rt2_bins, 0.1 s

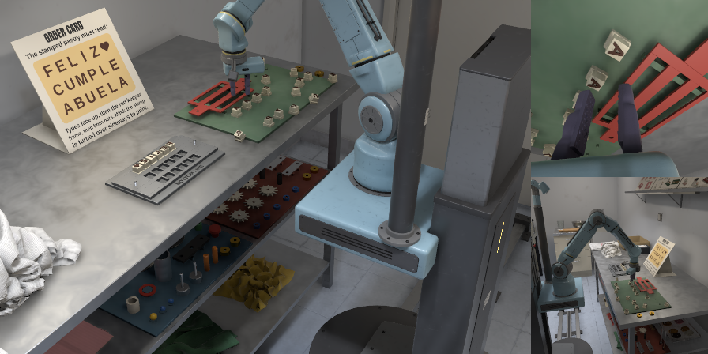R 536 -69 918, 0 1 -100, 70 71 1, 27. Base. Camera -457 1304 1739, 46 -70 -55, -84 -54 -1

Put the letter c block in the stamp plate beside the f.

0 128 107 128 128 128 94 159 128 128 128
